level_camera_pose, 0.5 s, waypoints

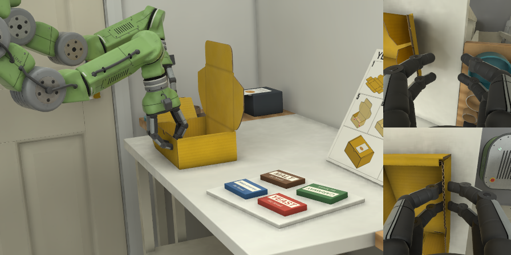R -81 413 1587, 16 99 5, -93 16 -32, 0, tips 19 -6 144, 18 6 142, -18 6 142, -18 -7 143. L -105 359 1934, 10 94 -33, -29 34 89, 39, tips 19 29 146, 18 -27 145, -18 -26 145, -18 27 145. Base. Camera 467, -2 23 97, 100 7 0
R480603647516599505407516468000t500500500i500500500m500500500r500500500 L474590733510594467471534589039t500500500i500500500m500500500r500500500 B500500500

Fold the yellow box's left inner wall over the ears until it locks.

R479605647515599505407516468000t500517491i500476486m500476486r500526485 L481587713511593466472536589053t500506501i500492501m500491501r500508501
